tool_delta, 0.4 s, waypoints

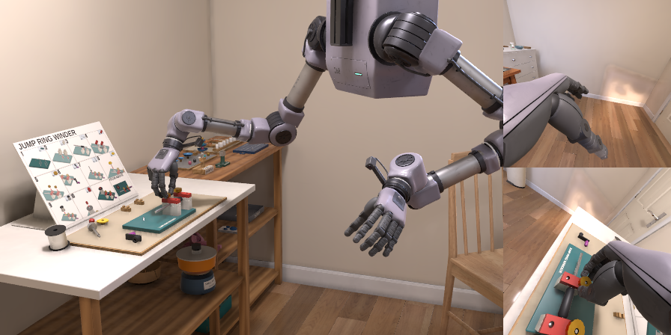R -271 525 1828, 2 100 1, -53 2 -85, 16, tips 15 31 124, 22 61 125, 5 63 125, -11 40 62, -27 38 56. L 212 454 1223, -71 69 -17, -7 17 98, 96, tips 15 12 123, 26 -105 124, 5 -106 125, -16 -106 122, -40 -102 103. Base. Camera 619, 0 24 97, 100 2 0

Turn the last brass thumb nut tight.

R498500500499500605485t502523491i499488496m500486494r500501495l500501497 L500501500 B500500500
